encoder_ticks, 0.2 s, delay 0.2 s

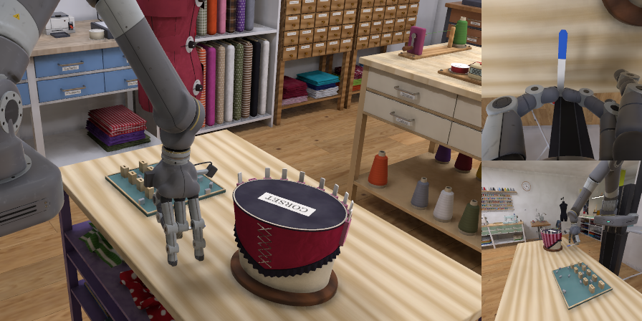R joints -39 49 -52 134 58 48 22, 403 -47 858, -8 3 -100, -24 -97 -1, 4, tips 0 -16 158, 30 95 176, 0 11 160, -30 94 176. Torso joints 820. Base. Camera -201 -898 1520, 63 65 -42, 73 -68 4
1603,2611,1458,3572,2707,2595,2304,4,0,-16,158,30,95,176,0,11,160,-30,94,176,820,0,0,2048

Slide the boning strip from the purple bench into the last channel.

1602,2598,1422,3466,2382,2783,2342,0,0,-12,156,30,95,177,0,5,157,-30,94,177,820,0,0,2048
